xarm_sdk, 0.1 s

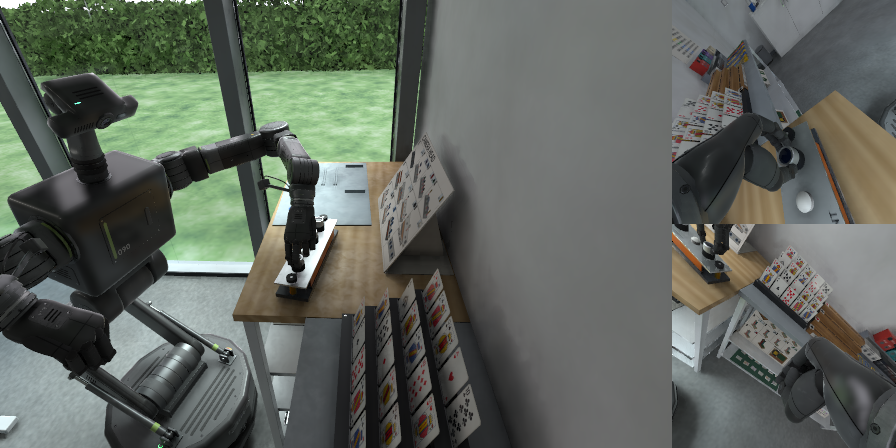R 343 -307 167, 0 0 -100, 94 33 0, 0, tips 21 44 80, 17 48 125, 6 43 74, -10 40 66, -22 39 59. L 497 118 89, 1 1 -100, -25 97 1, 24, tips 16 -27 124, 23 -66 125, 6 -66 125, -10 -42 56, -22 -42 51. Base. Camera 838 -506 654, -29 78 -55, 94 33 -3
right.set_servo_cartesian([343.3, -306.8, 166.7, -179.8, -0.2, 109.2])
right.set_gripper_position(0)
right.move_thumb(21.2, 44.0, 80.3)
right.move_index(17.2, 47.9, 124.5)
right.move_middle(6.1, 43.2, 74.3)
right.move_ring(-10.1, 40.0, 65.9)
right.move_little(-22.1, 39.0, 59.4)
left.set_servo_cartesian([496.8, 118.1, 88.7, 179.6, 0.4, -165.5])
left.set_gripper_position(213)
left.move_thumb(16.2, -27.2, 124.0)
left.move_index(23.3, -66.3, 125.0)
left.move_middle(6.5, -66.4, 124.5)
left.move_ring(-9.9, -42.4, 55.8)
left.move_little(-22.0, -42.1, 50.8)
base.move(0.0, 0.0, 0.0)

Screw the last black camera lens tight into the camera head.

right.set_servo_cartesian([343.4, -307.1, 166.6, -179.8, -0.3, 109.2])
right.move_thumb(21.0, 44.3, 80.2)
right.move_index(17.0, 47.9, 124.9)
right.move_middle(6.0, 43.0, 74.5)
right.move_ring(-10.0, 39.9, 66.3)
right.move_little(-22.2, 38.6, 59.4)
left.set_servo_cartesian([498.0, 117.1, 88.9, 180.0, -0.1, -192.6])
left.set_gripper_position(80)
left.move_thumb(17.1, -56.2, 113.0)
left.move_index(21.8, -53.4, 121.0)
left.move_middle(6.2, -55.3, 120.4)
left.move_ring(-9.9, -42.0, 56.1)
left.move_little(-21.5, -41.7, 51.0)
base.move(0.0, 0.1, 0.0)
